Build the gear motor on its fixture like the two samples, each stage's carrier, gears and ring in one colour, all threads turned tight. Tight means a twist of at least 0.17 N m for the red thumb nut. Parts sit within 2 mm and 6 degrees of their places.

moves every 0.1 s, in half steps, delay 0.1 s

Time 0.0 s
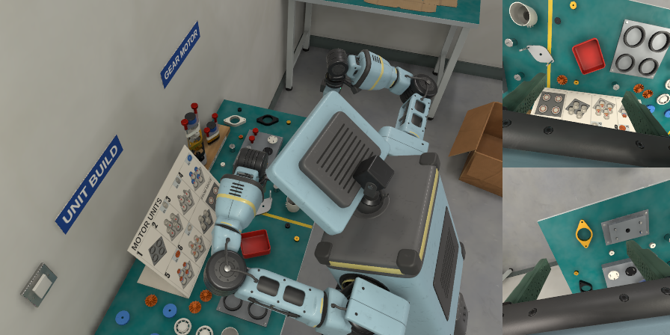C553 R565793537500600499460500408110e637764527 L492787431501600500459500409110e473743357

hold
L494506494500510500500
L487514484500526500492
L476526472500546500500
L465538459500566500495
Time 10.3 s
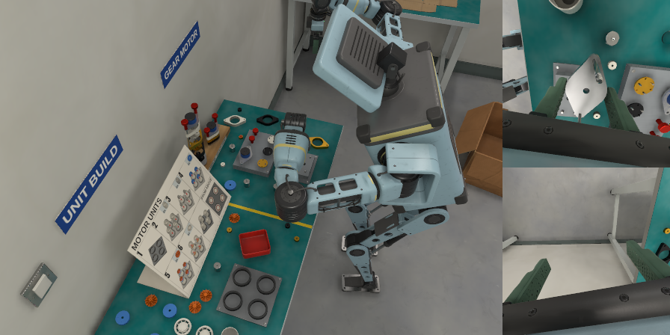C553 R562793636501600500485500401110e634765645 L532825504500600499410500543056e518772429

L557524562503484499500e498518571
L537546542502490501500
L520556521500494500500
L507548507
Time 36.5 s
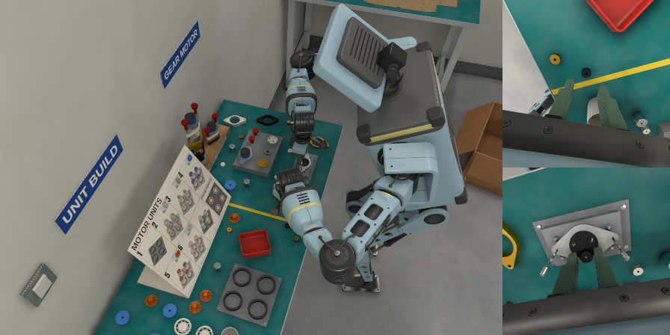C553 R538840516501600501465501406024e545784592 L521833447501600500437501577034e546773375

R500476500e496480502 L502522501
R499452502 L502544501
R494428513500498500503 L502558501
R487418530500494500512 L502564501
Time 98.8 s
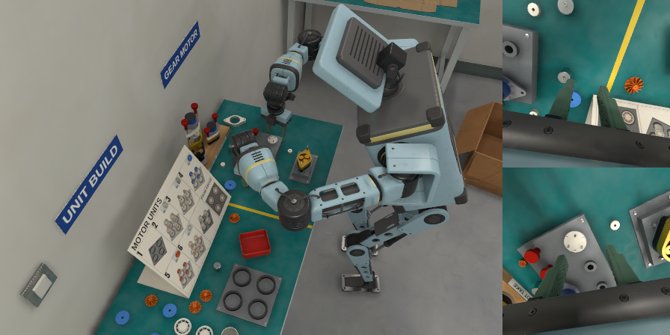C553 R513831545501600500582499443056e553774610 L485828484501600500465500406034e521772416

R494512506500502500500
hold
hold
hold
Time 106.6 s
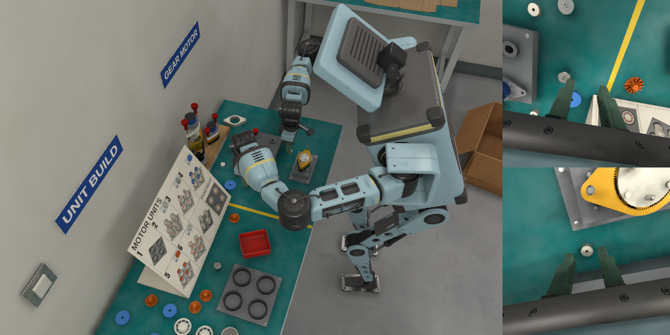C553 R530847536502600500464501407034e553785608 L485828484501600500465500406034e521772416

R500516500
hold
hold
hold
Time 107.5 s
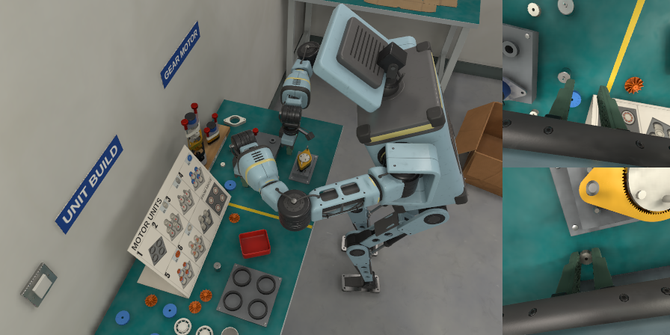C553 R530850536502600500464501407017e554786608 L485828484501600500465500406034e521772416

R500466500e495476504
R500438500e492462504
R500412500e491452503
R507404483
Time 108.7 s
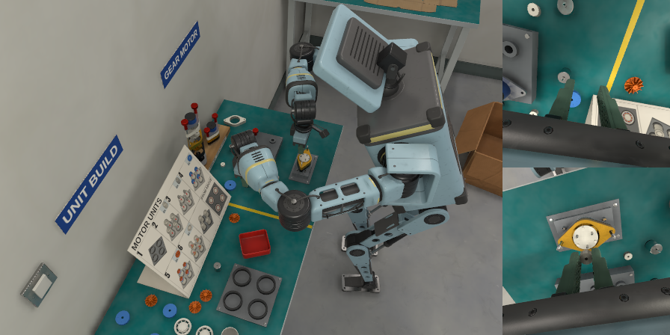C553 R538826516501600500465501406017e543775592 L485828484501600500465500406034e521772417

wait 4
R499500502
hold
hold
hold
R500514500e500500500
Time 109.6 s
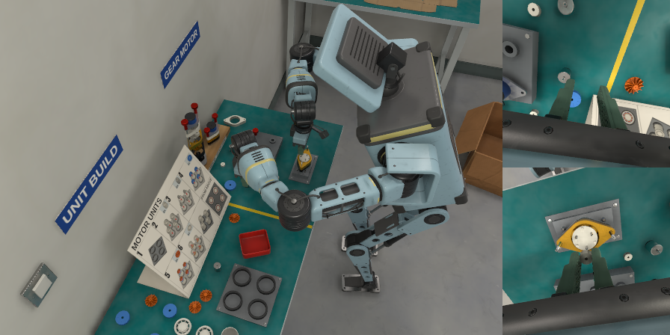C553 R538826516501600500465501406017e543775593 L485828484501600500465500406034e521772416

R500526500
R500526500
R500520500
R500516500
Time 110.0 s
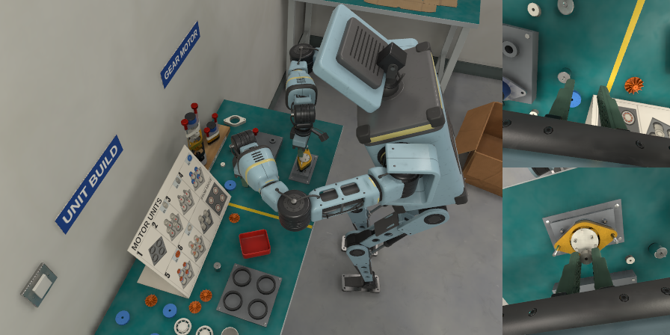C553 R538831516501600500465501406017e543777593 L485828484501600500465500406034e521772416

R500514500
hold
R500502500
hold
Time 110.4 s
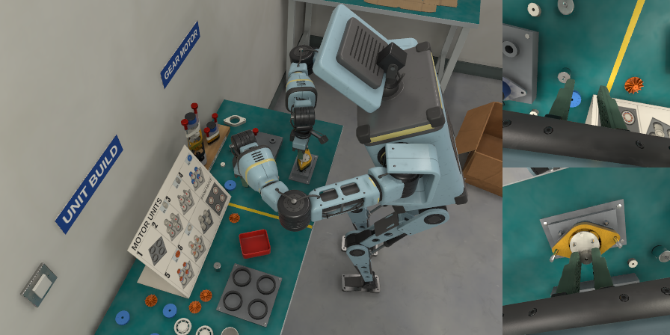C553 R538833516501600500465501406017e544779593 L485828484501600500465500406034e521772416

hold
R500500500500500500510
R500500500500500500507
hold
hold
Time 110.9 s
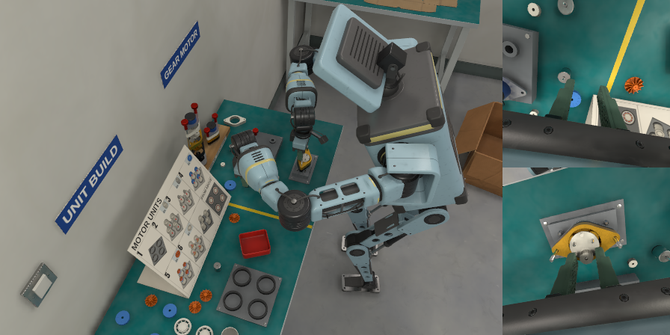C553 R538833516501600500465501406024e544779593 L485828484501600500465500406034e521772416

R500488500
R500464500
R486450514500498500505
R458450541500494500500
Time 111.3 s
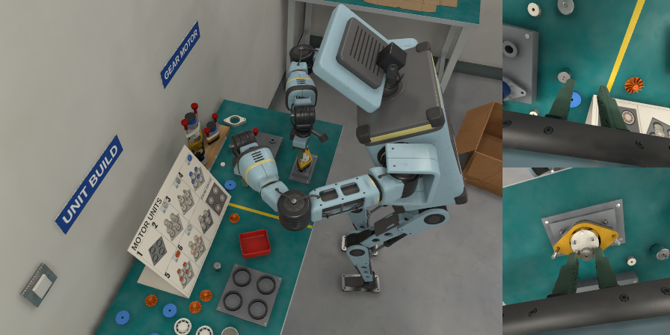C553 R537827517501600500466501406026e543775594 L485828484501600500465500406034e521772416

R434462566500490500510
R419482581500486500500
R414500585500486500508e525488548 L510500507500508500500
R413508586500488500500 L530500520500524500500
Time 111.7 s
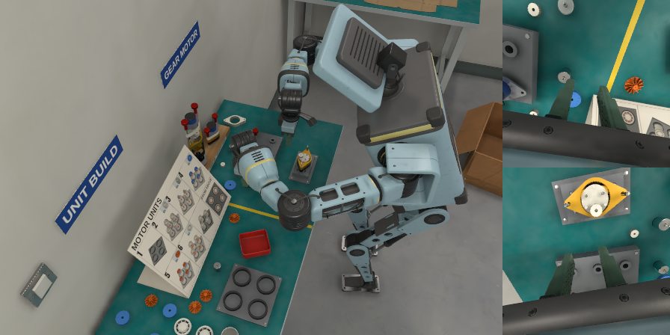C553 R523822531501600500473500404043e549771605 L486828484501600500464500407034e521772416

R415510587500488500507 L556500535500544500500
R415512587502486501500 L579500551500562500500
R414512585502486501507 L589502557500570500500e494498527
R415512583500486500500 L592508557500572500500e493498536
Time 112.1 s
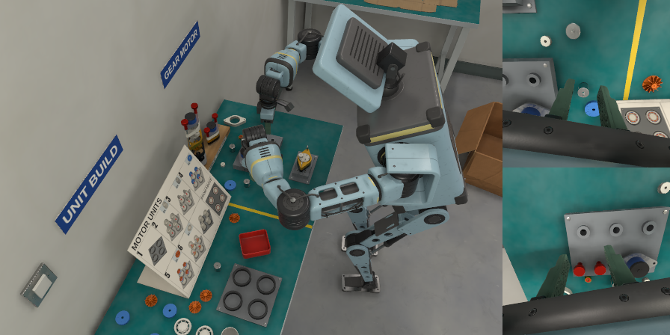C553 R504824551501600500483500402057e552771610 L499828493501600500432500427034e520772420

R413512586500486500508 L577516547501562498500
R414514585500486500500 L549526531501538498500
R416518578502488501506 L523522516500518500500
R420522576502488501500 L508512506
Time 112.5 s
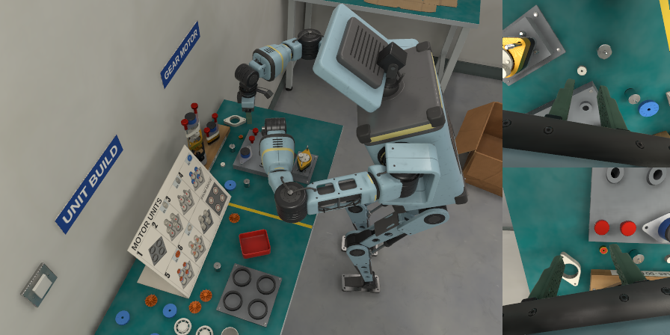C553 R485827570502600500493500400072e550772607 L514832502501600500409501458034e519775426

R434526562501490503500
R457528539501494503500 L500500500501500498500
R478524519502496501500
R492512504
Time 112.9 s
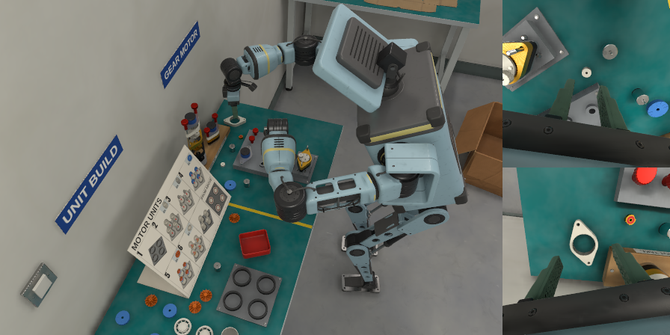C553 R473833582502600500499500400072e546774600 L514833502501600500409501459034e519775426

R497502501500500500503
hold
hold
hold
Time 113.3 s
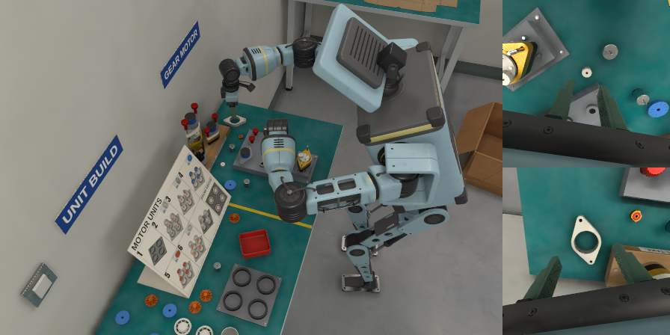C553 R472833582502600500499500400075e546774600 L514833502501600500409501459034e519775426

hold
L500522500
L500546500
L500560500
L497562501
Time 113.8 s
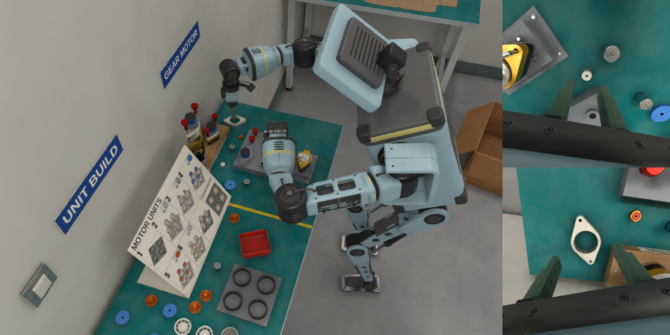C553 R472833582502600500499500400075e546774600 L514840502501600500409501459034e520780426

L500552500
L500536500e502512504
L500518500
hold
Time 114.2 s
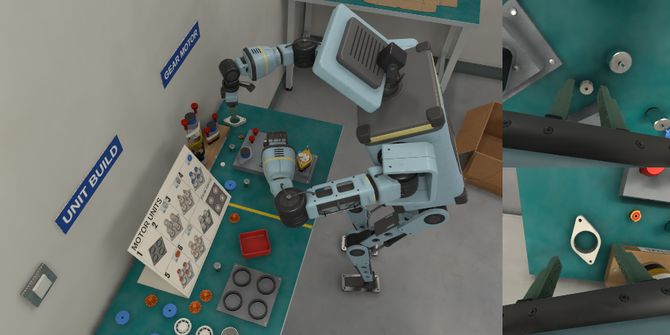C553 R472833582502600500499500400075e546774600 L514850502501600500409501459034e520783426

L500500500
hold
L500500500500500500479
hold
hold
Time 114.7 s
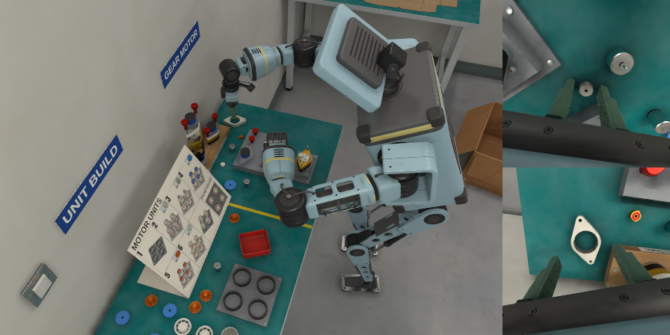C553 R472833582502600500499500400075e546774600 L514850502501600500409501459020e520783426

hold
L500496500
L500480500
L500458500
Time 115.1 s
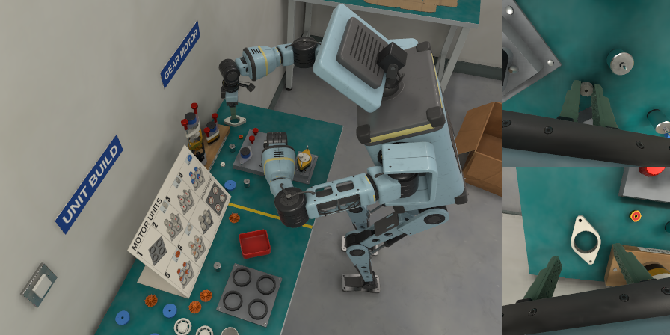C553 R472833582502600500499500400075e546774600 L514849502501600500409501459017e520782426

L500432500
L504414501
L524410507500506500500
L548420515500514500500e493454514
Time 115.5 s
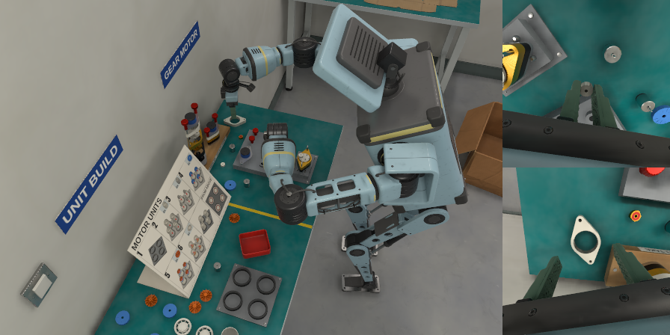C553 R472833582502600500499500400075e546774600 L515833502501600501409501459017e519775426

Re502496501 L575442524498520499500
L592468528498522499500
L594488529500524500500
L583502524500522500500
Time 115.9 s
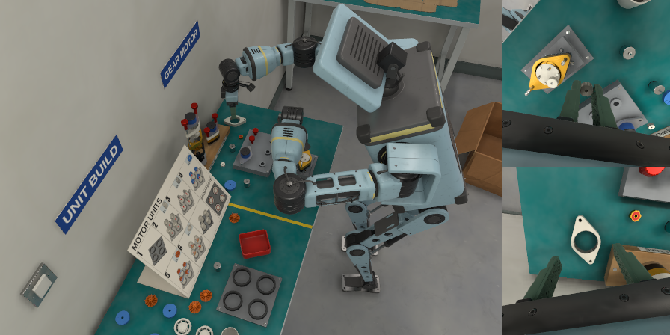C553 R472833583502600500499500400075e546774600 L532822508501600500403501474017e518770433

L557514516500514500500
L528524509501506498500
L511520505
L502508501500502500500
